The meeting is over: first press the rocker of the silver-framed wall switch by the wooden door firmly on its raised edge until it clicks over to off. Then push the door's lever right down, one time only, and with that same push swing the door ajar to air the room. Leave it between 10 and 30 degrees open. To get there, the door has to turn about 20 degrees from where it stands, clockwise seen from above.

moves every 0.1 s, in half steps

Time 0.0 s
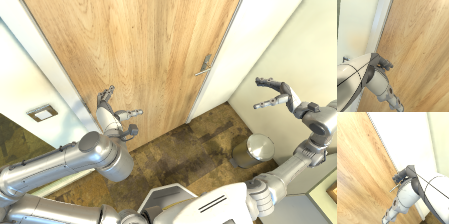C563 R606651351416548526528497596104t509490633i525612635m507613635r489613631e685701304 L479641330541550577584512447104t509510633i525388635m506387635r489387631e402642253

R499498497 L499498497
Lt501495501i500497499m500499500
Lt504473505i501484493m500490499r500496499
Lt511435500i503469481m499475495r498487496
Lt517408479i503465474m499463487r495468484
Lt517417465i503475479m498462478r494469482
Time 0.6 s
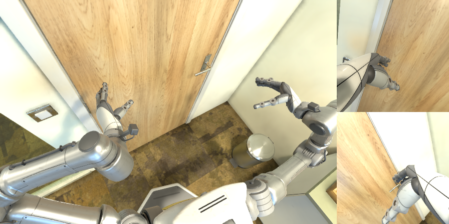C563 R606651351416548526528497596104t509490633i525612635m507613635r489613631e685701304 L479641330540550576584512447071t519447634i527360620m506361630r486370626e402642253

Lt511451470i501488488m499479486r495474480
Li501495494m499490491r497490491
Lt502493492m500498498r499497497
Lt501498495i501508508m500524516r500514511
Lt499507500i502517515m500586517r504564522
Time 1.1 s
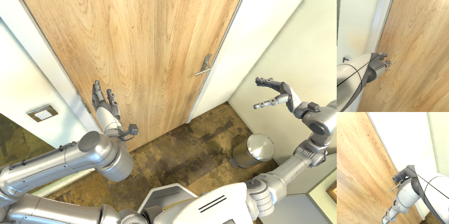C563 R606651351416548526528497596104t509490633i525612635m507613635r489613631e685701304 L479641330540550576584512447034t530396601i529349609m505344619r481350612e402642253

Lt498514502i502530521m501613475r507605491
Lt498514501i502523514m501582437r507590446
Lt498511501i501514507m501529443r504543436
Lt499506500i500506503
Lm500500493
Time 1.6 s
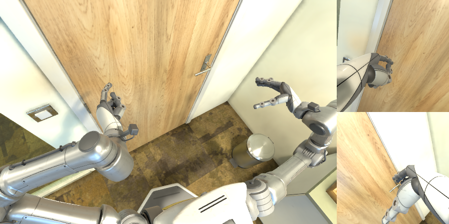C563 R606651351416548526528497596104t509490633i525612635m507613635r489613631e685701304 L479641330540550576584512447000t528413602i532379630m506457573r489460566e402642253

Lt500501497m500500497r500499497
R496504505503498497500t501503501i500497501m500496500r500496500 L492506494500500504500t500501499
R493514516507496494500t501507501i500493501m500493500r500493500 L480516491499502511500t500501501m500500498
R484528535512494488500t502510500i500490500m500490500r500490500 L463530485497504521500
R477540551519492482500t502510500i500490499m500490500r500490500 L443544480494504528500
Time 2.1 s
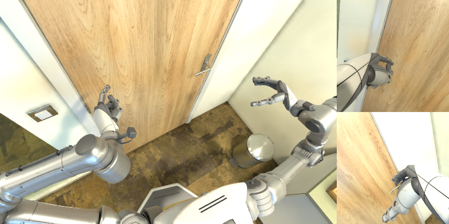C563 R605653354417550526526493596095t510496634i525606636m506607635r489607631e684704305 L476643329538553576583517446000t527414601i531381631m505456571r489459563e400644246

R472548562523490480500t501509500i500491499m500489500r500490500 L425554477489506533500
R473552564525490479500t501509500i500491500m500489500r500490500 L416558477487510534500
R473550564525490479500t502510500i500491500m500489500r500489500 L413558478488510530500
R473552564524490480500t502510500i500490500m500490500r500489500 L413558478490510526500
R474552565524490480500t502510500i500490500m500490500r500489500e470546517 L413558478495512526500
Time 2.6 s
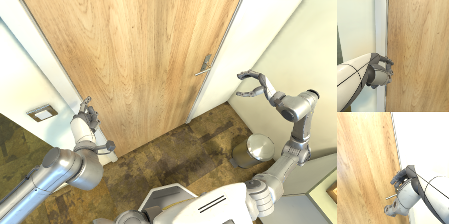C563 R598667372425559530513470594063t512511634i525590635m506590635r489590631e678716309 L455659324526569568571534438000t527414602i531381631m505456571r489459563e400649211

R475554565523490478500t501508500i500495500m500495500r500495500e470544517 L411558479501512527500e548498370
R473552564523490478500t500503500i500495500m500496500r500496500e470538517 L410558476507510527500e552500392
R470552565525490479500t500502500 L411560474511510529500
R471554564524490480500t500507499i500495499m500497499r500499500 L416562472512508532500
R471554564524490480500t500501500i500499500m500499500 L421558471514506533500
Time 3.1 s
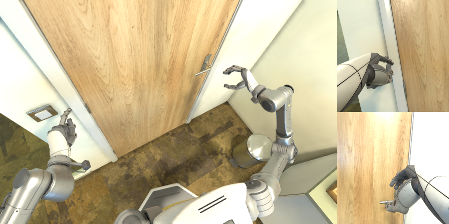C563 R590683392435567537494447585043t514521634i525580635m506581635r489581631e671726313 L429677317512571569551556434000t527414602i531381631m505456571r489459563e413649182

R472554562525490479500t500504500i500498500m500498500 L431552473511504534500
R472554562525490479500t500498500i500501500m500501500e466530517 L437548478508502536500e501542474
R470556561524490480500i500501500m500501500e468524518 L439546485502502538500e490556484
R465556561524490480500e493492515 L433546492500502538500e486562492
R465550552522490481500e533434509 L434540494502502534500e487564494
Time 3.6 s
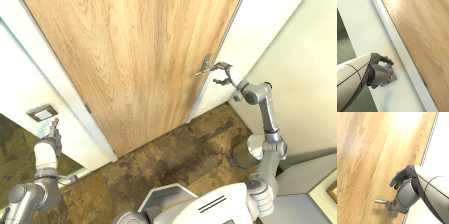C563 R582699409445570545474434570043t514521634i525580635m506581635r489581631e665730317 L410691313492567573526572436000t527414602i531381631m505456571r489459563e415661175

R473540540518492484500e556380508 L443530494507502527500e490566493
R481536533516494485500e552348511 L451522493510502522500e495568491
R488530525513496491500e531362514 L466514493510500518500e497564497
R493524521510498493500e511398514 L478506494508498510500e501556498
R498512510e502444510 L492500498506500505500e497534497
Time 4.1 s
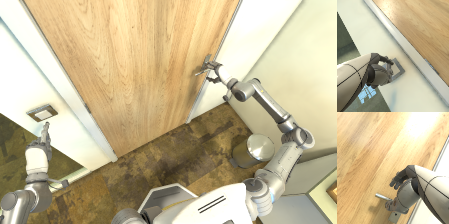C563 R576709419450570552462429559043t514521634i525580635m506581635r489581631e674698320 L398696312480559578511581442000t527414602i531381631m505456571r489459563e414678172

Re501478503
R503498497
hold
R501498498
L501500498
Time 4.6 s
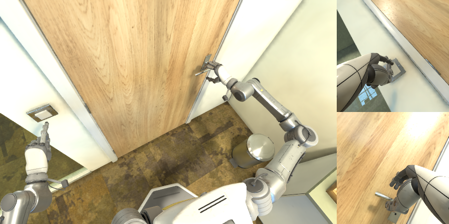C563 R577709419451570552462429559043t514521634i525580635m506581635r489581631e674695321 L398696312480558579510582443000t527414602i531381631m505456571r489459563e414680172

hold
hold
hold
L502496496
R501496494
L502496496
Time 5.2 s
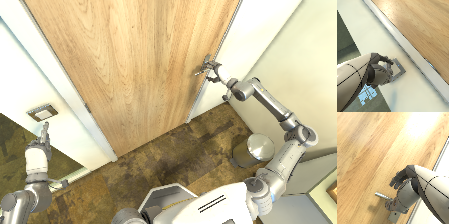C563 R576709419451570552462429559043t514521634i525580635m506581635r489581631e675695321 L398696312480558579510582443000t527414602i531381631m505456571r489459563e414679172

hold
hold
hold
L495498506
R501498498 L486496516
L479494526e475502530
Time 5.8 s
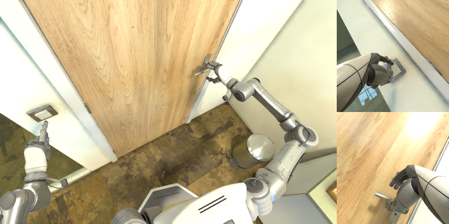C563 R576709419451570552462429559043t514521634i525580635m506581635r489581631e675695320 L396696314480558579510582443000t527414602i531381631m505456571r489459563e413679174

L477494531e473508534
L479496532e473512534
L481498527
L486498522
L490498517
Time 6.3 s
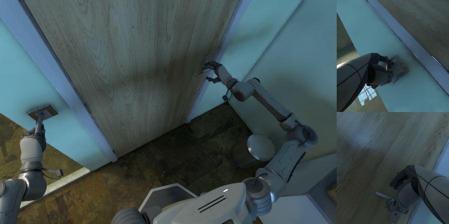C563 R576709419451570552461429559043t514521634i525580635m506581635r489581631e675695321 L391695322481558579510582443000t527414602i532381631m505456571r489459563e407681181

L490500517
L489502519i498497499e488502521
Li497495498
L492506518
Li497492497
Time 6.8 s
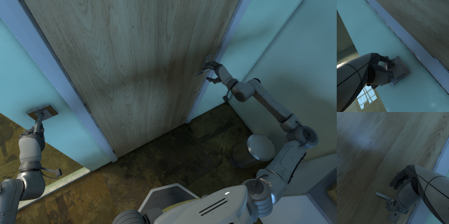C563 R577708418451569552462429559043t514521634i525580635m506581635r489581631e674695321 L390694323481555582508584446000t527414602i533388633m505456571r489459563e406684183

Li496492498
L492508514i496491497
Li495490497
L491508516i495490497e492492514
Li495489497e491496516
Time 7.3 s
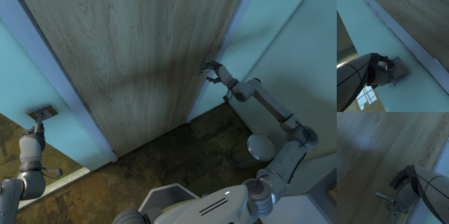C563 R577708418451569552462429559043t514521634i525580635m506581635r489581631e674695321 L391694323481554582508584446000t527414602i532387632m505456571r489459563e406686183

R496506505 L491506511i495488496
R492514512 L498508499i495487496
R486520520 L507506484i494487495
R480532524e480512519 L514506465i495487495
R478536525e474502528 L519506449i500497499
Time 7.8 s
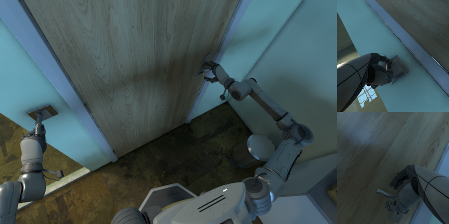C563 R575712422451570552462429559043t514521634i525580635m506581635r489581631e672698323 L392696321481557580509582444000t527414602i527375628m505456571r489459563e409685179

R477538522503500499500e473498530 L517510438i504506503
R477542520e473498530 L512514440i504509504
R484544515e479504521 L509518447
R491546509e483514512 L507520455498502499500i501503501e527484470
R499546502502500495500 L499518458500500500500
